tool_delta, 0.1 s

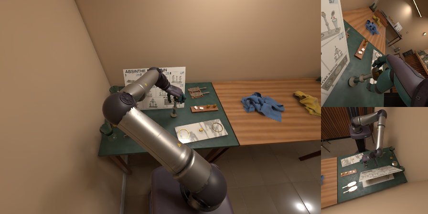R 98 630 529, 9 99 -14, 100 -9 -4, 53, tips 15 13 124, 24 81 126, 6 81 125, -10 40 67, -21 39 60. Base. Camera 795, 0 79 61, 100 0 0

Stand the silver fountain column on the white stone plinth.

R501499507500500500501t500500500i500500500m500500500r500500500l501500499 B500500500
